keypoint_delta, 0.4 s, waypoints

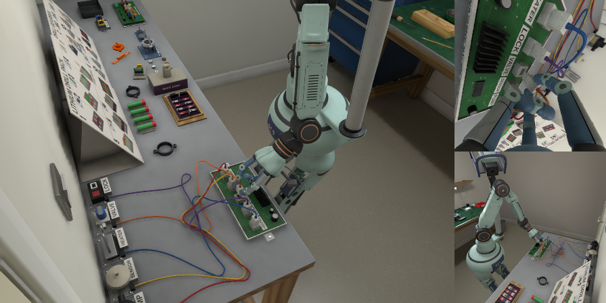R 77 834 644, -64 70 -30, -64 -71 -29, 26, tips 0 29 103, 16 6 149, -16 5 149. Base. Camera 901, 2 73 69, 100 -3 0

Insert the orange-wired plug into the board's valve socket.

R497506499493490494512511503t500500500i487499495m513498495 B500500500
